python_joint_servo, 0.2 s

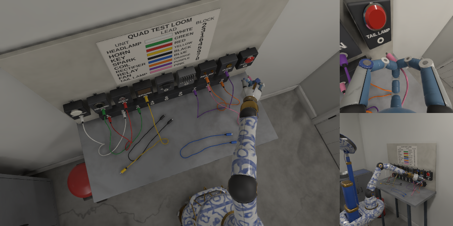R joints -15 32 -45 97 -12 -2 154, 685 -285 193, 71 -54 -45, -70 -59 -40, 0, tips 0 -6 130, 8 4 134, -8 3 134. Torso joints 476. Base. Camera 325 255 1225, 30 -10 -95, -31 -95 0
arm.servo_j([-0.255, 0.559, -0.790, 1.687, -0.217, -0.032, 2.681])
arm.gripper.move(0.000)
arm.move_thumb(0.000, -0.006, 0.130)
arm.move_index(0.008, 0.004, 0.134)
arm.move_middle(-0.008, 0.003, 0.134)
torso.move(0.476)
base.move(0.000, 0.000, 0.000)

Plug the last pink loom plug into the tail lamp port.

arm.servo_j([-0.233, 0.672, -0.801, 1.575, -0.148, -0.024, 2.679])
arm.gripper.move(0.014)
arm.move_thumb(0.000, 0.008, 0.120)
arm.move_index(-0.017, -0.009, 0.109)
arm.move_middle(0.017, -0.009, 0.108)
